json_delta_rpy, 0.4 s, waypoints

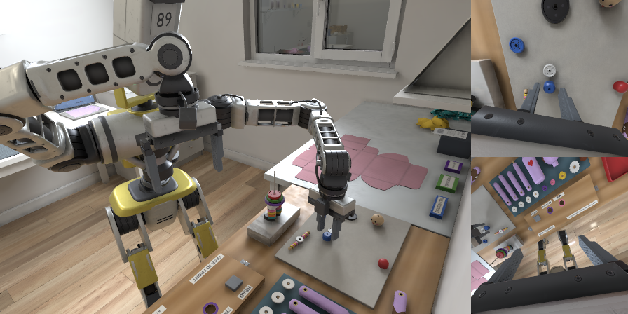R 402 -36 1107, 0 0 -100, 0 -100 0, 110. L 438 318 819, 0 0 -100, 100 5 0, 37. Base. Camera 847 -198 1369, -77 45 -45, 53 85 -6

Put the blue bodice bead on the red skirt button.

{"right": {"position": {"x": 0.0, "y": 0.2, "z": 0.1}}, "left": {"position": {"x": -0.3, "y": -0.2, "z": -15.3}, "rotation": {"roll": 0.0, "pitch": -0.1, "yaw": 0.0}}, "base": {"forward": -0.3, "left": 0.0, "turn_left": 0.0}}
